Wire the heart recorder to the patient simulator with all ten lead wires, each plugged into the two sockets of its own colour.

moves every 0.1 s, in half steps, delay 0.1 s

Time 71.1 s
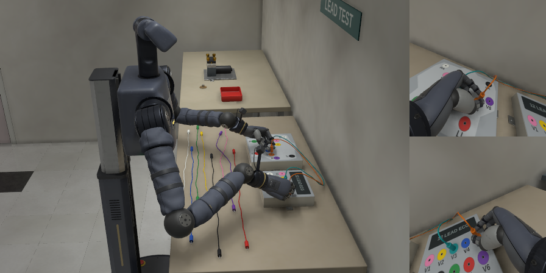C526 R572738624542561567583504444001t515535624i516558625m506544566r490542559l479541554e475721549 L565737706548560436419502441001t514465624i516442625m507456566r490458559l479460554e456721766

Lt500491498i501509497m500500498r500499498l500499498
L500500500t500490497i502511496m500500497
L500492500r500499498
L500490500i502510496m500499498l500500499
Rt499506498i500495498 Lt501493498i501507498
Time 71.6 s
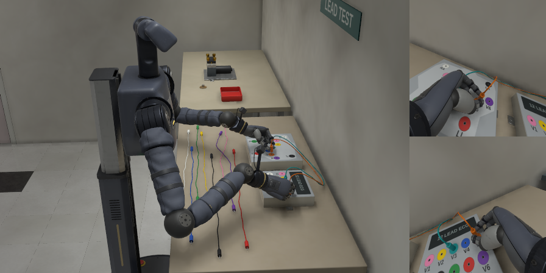C526 R572738624542561567583504444001t515535624i516558625m506544566r490542559l479541554e475721549 L565736706548560436419502441001t513465624i516443625m507456563r490457557l478459552e456721766

Rt499507498i500493498l500500499 Lt501496499i501503499m500500501
Rt500508498i501492498m500500498r499500499 L500498500i500503499m500501502r500501502l501500501
Rt500506498i501493498 Lm500501503l501501502
Rt500507498i501492497r500500498l500500499 Lr500501502
Rt500509498i501492497m500500499r500501498l500500499
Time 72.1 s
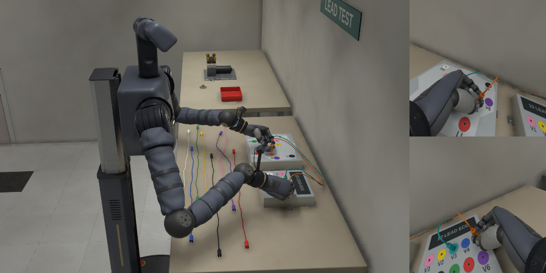C526 R572738624542561567583504444001t514535624i516557625m507544565r490542558l478541553e475721549 L565736706548560436419502441002t513465624i516442625m507456565r490458558l479459553e456720766

Rt501511497i502491497m500500499l500501498
Rm500501498
L499500502496500501500
Rt500507498i500494498 L499502502492500500500
Rt500504499i500497499m500499501r500500501l501499501 L499506502
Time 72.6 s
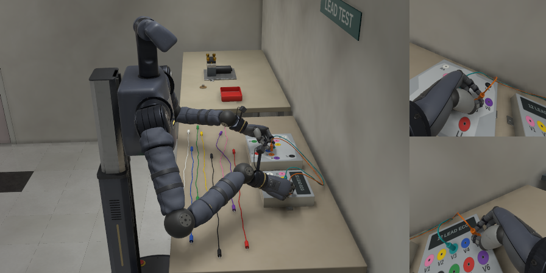C526 R572738624542561567583504444001t514535624i517558625m507545563r490543556l478542551e475721549 L565736706548559435419501441002t513465624i516442625m507456566r490458559l479460553e456720767

Rm500499503r500499502l501499502 L498508501
Rt500505498i501495498 L500508500
Rt499504499i500495499 L502510499
Rm500500502r500500501l500500501
Rt500504499i500496499
